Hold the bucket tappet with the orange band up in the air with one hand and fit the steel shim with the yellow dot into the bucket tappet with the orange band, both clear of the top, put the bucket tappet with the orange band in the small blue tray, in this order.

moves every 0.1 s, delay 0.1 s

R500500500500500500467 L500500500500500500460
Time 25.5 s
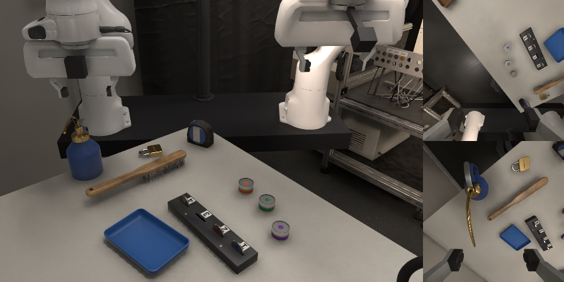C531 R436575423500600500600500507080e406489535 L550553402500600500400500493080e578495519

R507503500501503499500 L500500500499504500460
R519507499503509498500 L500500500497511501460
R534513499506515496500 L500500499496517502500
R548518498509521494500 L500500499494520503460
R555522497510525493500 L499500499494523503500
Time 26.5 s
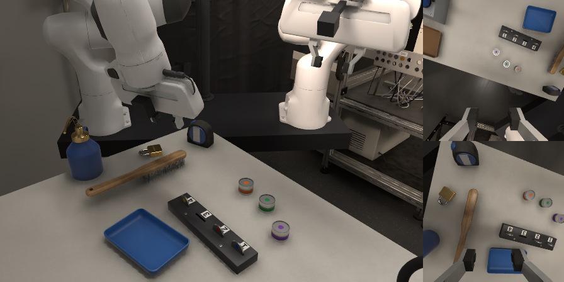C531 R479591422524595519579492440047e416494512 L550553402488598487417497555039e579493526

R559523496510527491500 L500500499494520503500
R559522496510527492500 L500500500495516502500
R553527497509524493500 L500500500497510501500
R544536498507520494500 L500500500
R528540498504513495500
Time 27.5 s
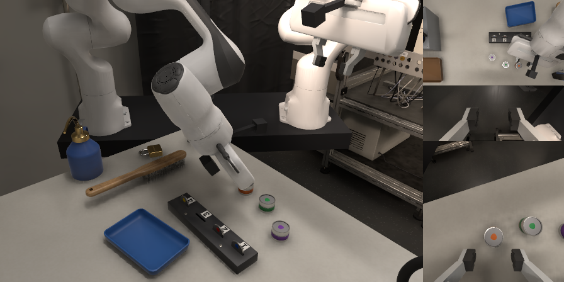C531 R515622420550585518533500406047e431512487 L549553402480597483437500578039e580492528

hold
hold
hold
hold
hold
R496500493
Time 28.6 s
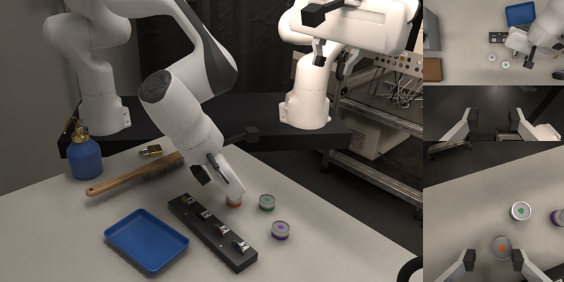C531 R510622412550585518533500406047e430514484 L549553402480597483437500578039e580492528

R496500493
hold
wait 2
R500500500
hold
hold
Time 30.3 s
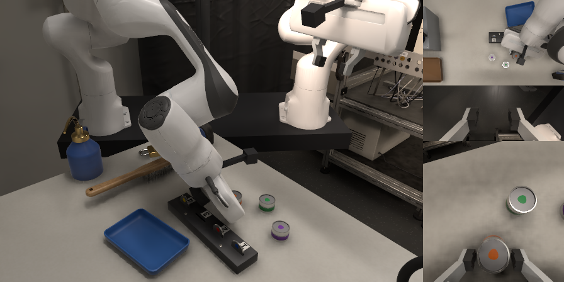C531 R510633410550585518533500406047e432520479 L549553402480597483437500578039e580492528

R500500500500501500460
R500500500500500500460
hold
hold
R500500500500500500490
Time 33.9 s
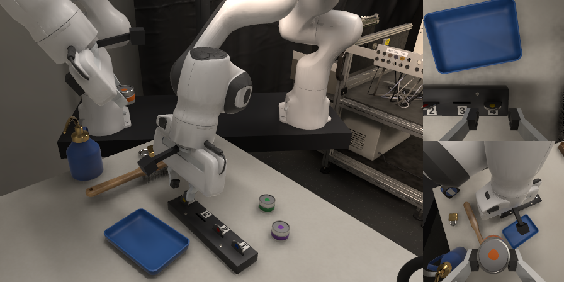C531 R458571410551585515528500404034e409492515 L483621403480597484437500578039e555518494

hold
hold
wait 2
L500507500
L500514500
L501516501
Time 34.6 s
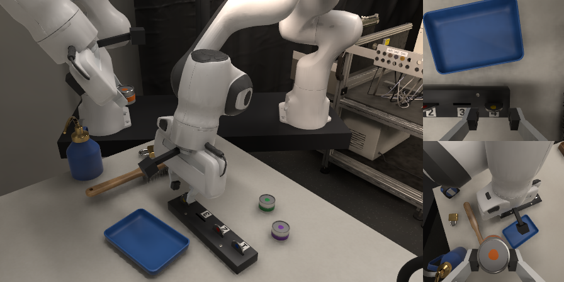C531 R458571410551585515528500404034e409492515 L483624403480597484437500578039e555520493

L500511500
L500508500
L500507500
hold
hold
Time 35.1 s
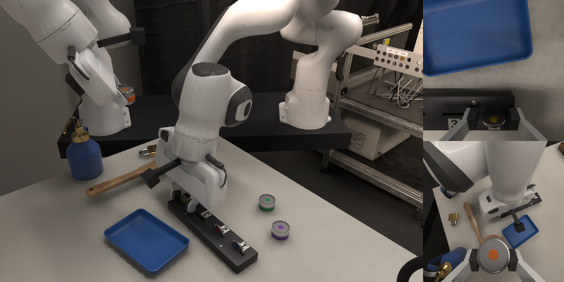C531 R458571410551585515528500404034e409492515 L483628403480597484437500578039e554522492

hold
L500501500500500500461
L500500500
hold
hold
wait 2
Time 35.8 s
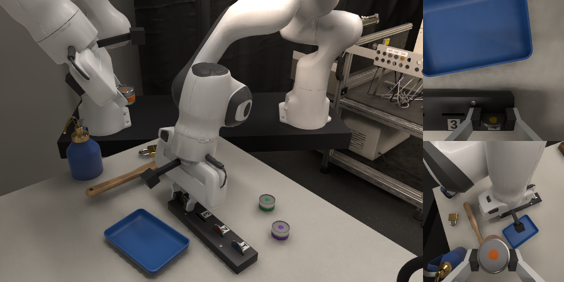C531 R458571410551585515528500404034e409492515 L483628403480597483437500578030e554522492

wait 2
L500494500
L500486500
L500477500
L500472501500501502500
L498464504495503511500
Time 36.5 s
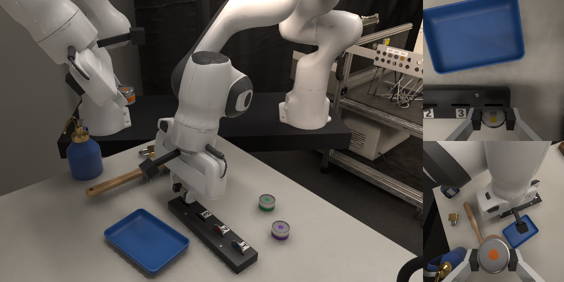C531 R458571410551585515528500404034e409492515 L483621403479596483437500578030e555519494

L498459507490506520500
L498461509489507523500e532481508
R500500500 L498467508490506521500
L498470507491505520500
L498470507491505519500
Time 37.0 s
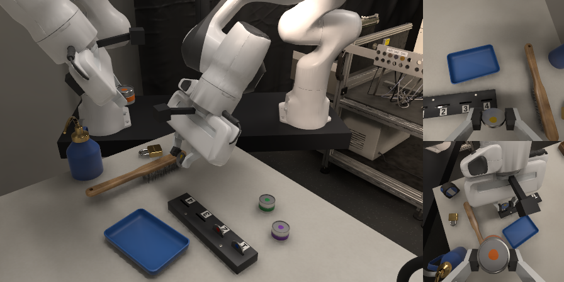C531 R457571410551585515528500404034e409492515 L482601407446579471447495584030e569509498

L498469506491506519500
L497467507490507521500
L498460507489507525500
L499452508487508529500
L499448509485509531500
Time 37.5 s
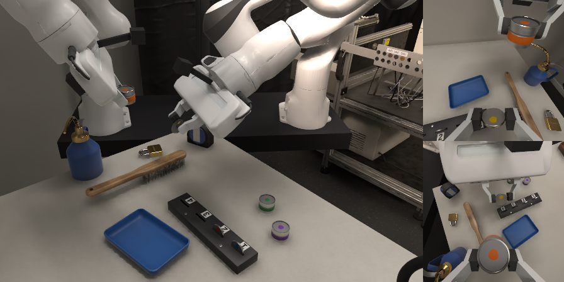C531 R458571410551585515528500404034e409492515 L480580413415541467461494592030e607527484

L498449508486508530500
L490458504489507525500
L480470500491505519500
L471486495495502511500
L469497493
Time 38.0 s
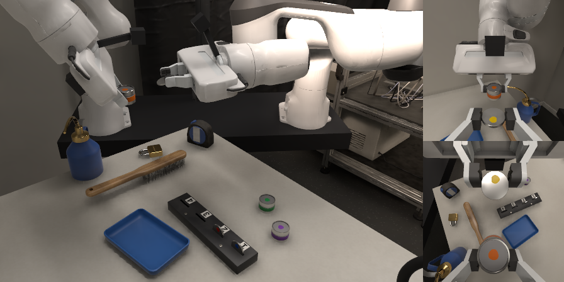C531 R458571410551585515528500404034e409492515 L475561414404502472472500596030e617559476

L474500494
L484501495
L493501498
hold
L500500500
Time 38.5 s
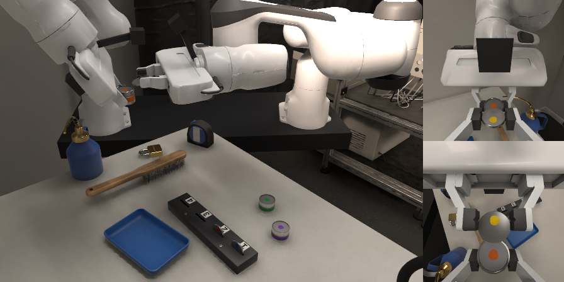C531 R457571410551585515528500404034e409492515 L465561412404500472472500596030e607563472

hold
L499500500
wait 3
L495501499
L490501498
L487502497
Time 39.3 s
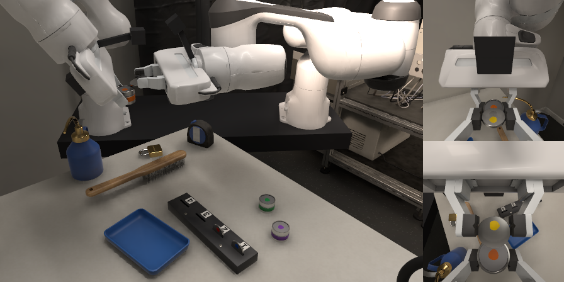C531 R458571410551585515528500404034e409492515 L463561411404500472472500596030e605563471

R500500500 L489503497
L492504498
L495504499
L497503499
L496501499
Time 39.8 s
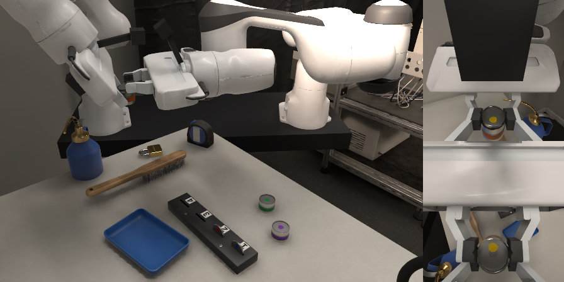C531 R458571410551585515528500404034e409492515 L459563410404500472472500596030e600564470

L496500498
L496500499
hold
L499501500
L499502500
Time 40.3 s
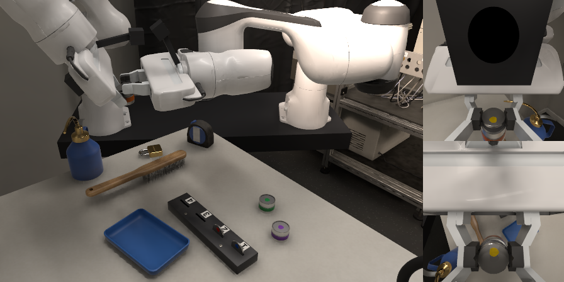C531 R457571410551585515528500404034e409492515 L457563410404500472472500596030e599564469

L500502501
L500501501
L500500501501500500511
L500500500
hold
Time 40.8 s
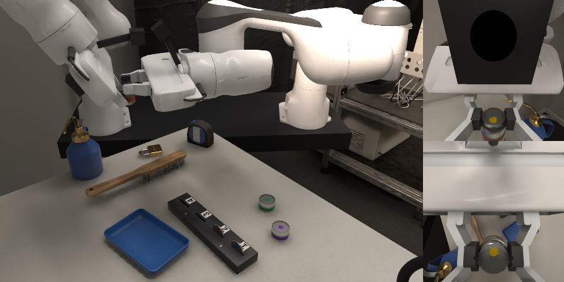C531 R457571410551585515528500404034e409492515 L458563410404500472472499596030e600565470

hold
hold
hold
L500499500
L500497500
L500495500
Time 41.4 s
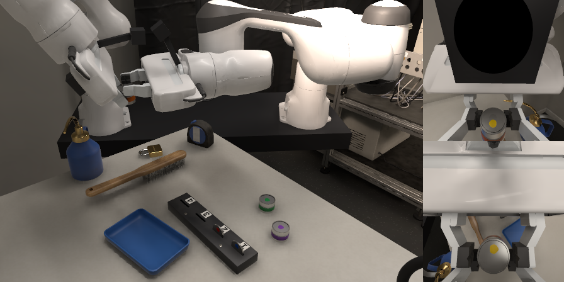C531 R458571410551585515528500404034e409492515 L458563410404500472472499596041e599564470

L503496501
L505497502
hold
L501499500
hold
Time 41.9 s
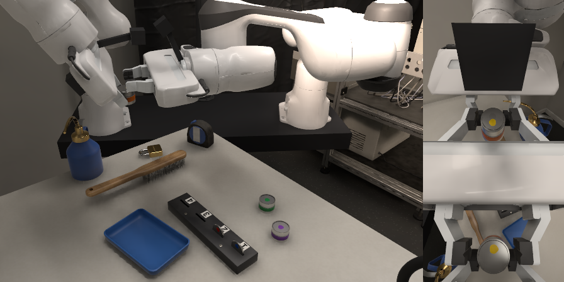C531 R458571410551585515528500404034e409492515 L459562410404500472472499596041e601563470

hold
L511500503
L524500507
L539497509
R500501499 L543495512
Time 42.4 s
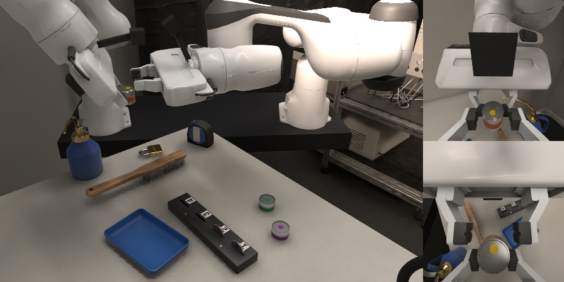C531 R458571410551585515528500404034e409492515 L464561412404500472472499596041e606563471

R503508492500497500500 L538494511
R505518483500492500500 L526496507
R507532472500487500500 L512498503
R511540464500484500500
R513545459500483500500
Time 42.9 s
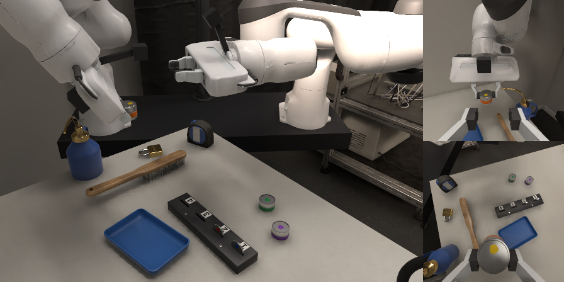C531 R460578403549585521539500408034e410497504 L481559416404500471471499596041e622561478

R512546459500483500500
R511547462500482500500 L501500500
R511550467500483500500
R508554478499491499500
R504554489499498499500
